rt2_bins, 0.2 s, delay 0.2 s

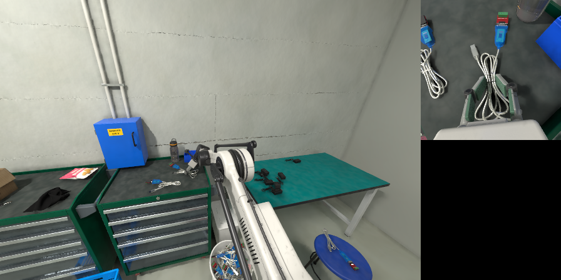R 991 168 891, 32 47 -82, 86 -50 5, 22. Base. Head -12 23. Camera 70 180 1529, 90 -19 -38, -21 -98 0

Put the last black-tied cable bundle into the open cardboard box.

0 125 127 141 128 128 128 255 128 128 128 128 128
